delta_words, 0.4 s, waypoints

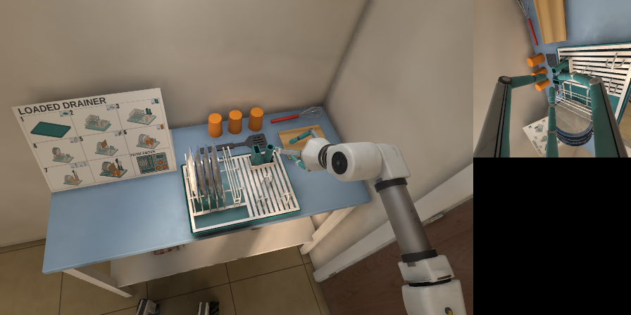R 188 697 480, -25 75 61, -48 45 -75, 28, tips 0 -21 199, 18 10 199, -18 10 199. Base. Camera 899, 4 84 54, 100 -5 0

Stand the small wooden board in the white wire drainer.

R right 98 down 78 away 40 tipaway 20 ccw 21 tipright 15i500500500m500500500 B500500500
